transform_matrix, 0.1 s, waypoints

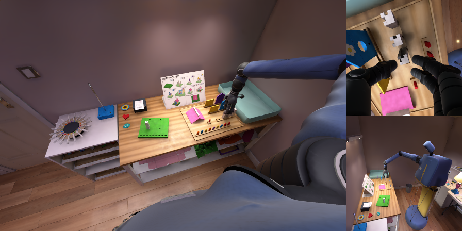R 619 -708 134, 0 0 -100, -90 44 0, 29, tips 0 -26 176, 15 26 178, -15 26 178. Base. Head -22 50. Camera 126 -39 910, 59 -24 -77, -37 -93 0
matrix: -0.443 -0.897 0.002 0.619 -0.897 0.443 -0.003 -0.708 0.002 -0.004 -1.000 0.134; gripper: 0.029; thumb: 0.000 -0.026 0.176; index: 0.015 0.026 0.178; middle: -0.015 0.026 0.178
base: 0.000 0.000 0.000
head: -0.382 0.872

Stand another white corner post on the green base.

matrix: -0.441 -0.897 0.003 0.621 -0.897 0.441 -0.005 -0.709 0.003 -0.005 -1.000 0.107; gripper: 0.028; thumb: 0.000 -0.027 0.176; index: 0.015 0.025 0.178; middle: -0.015 0.025 0.178
head: -0.378 0.865
